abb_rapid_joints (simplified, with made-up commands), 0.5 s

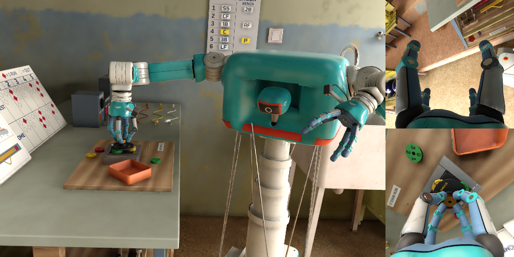R joints 54 69 -41 97 83 -98 102, 475 -389 90, 0 1 -100, 41 -91 -1, 21, tips 0 -16 124, 17 0 124, 0 17 124, -17 0 124. L joints 27 47 0 144 -112 92 -65, 391 213 184, 53 -50 -68, -62 -78 9, 126, tips 0 73 123, 73 0 123, 0 -73 123, -73 0 123. Torso joints 382. Base. Camera 1251 310 431, -84 -47 -28, -50 86 5
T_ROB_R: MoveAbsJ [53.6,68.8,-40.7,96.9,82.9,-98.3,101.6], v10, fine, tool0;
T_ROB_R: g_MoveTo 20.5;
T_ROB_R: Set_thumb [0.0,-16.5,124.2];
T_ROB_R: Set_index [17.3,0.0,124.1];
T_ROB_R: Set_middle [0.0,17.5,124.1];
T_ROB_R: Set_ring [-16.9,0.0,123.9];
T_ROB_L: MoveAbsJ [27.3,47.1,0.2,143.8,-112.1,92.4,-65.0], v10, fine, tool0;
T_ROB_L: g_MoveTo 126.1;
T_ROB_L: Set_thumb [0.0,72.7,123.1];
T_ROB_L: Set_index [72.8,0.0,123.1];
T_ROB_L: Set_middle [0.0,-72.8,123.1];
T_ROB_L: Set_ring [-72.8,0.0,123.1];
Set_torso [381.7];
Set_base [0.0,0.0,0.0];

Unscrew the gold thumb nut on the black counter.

T_ROB_R: MoveAbsJ [53.6,68.8,-40.8,97.0,82.7,-98.1,98.3], v10, fine, tool0;
T_ROB_R: g_MoveTo 2.2;
T_ROB_R: Set_thumb [0.0,1.9,111.6];
T_ROB_R: Set_index [-9.8,0.0,104.9];
T_ROB_R: Set_middle [0.0,-9.3,105.4];
T_ROB_R: Set_ring [9.2,0.0,105.6];
